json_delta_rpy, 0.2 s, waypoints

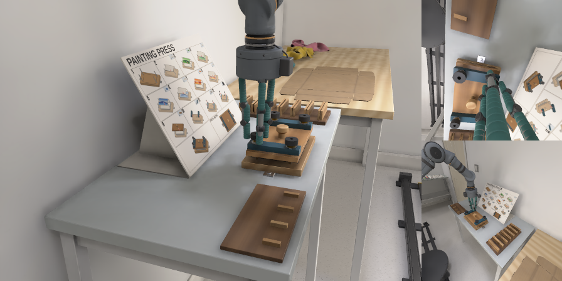R 603 -119 81, 0 0 -100, 56 83 0, 34. Base. Camera 386 721 416, 34 -86 -37, -93 -36 -2

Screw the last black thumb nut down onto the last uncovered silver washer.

{"arm": {"position": {"x": -0.1, "y": 0.0, "z": -0.1}, "rotation": {"roll": 0.0, "pitch": 0.0, "yaw": -28.9}, "grip": 0.00}, "base": {"forward": 0.0, "left": -0.2, "turn_left": 0.0}}
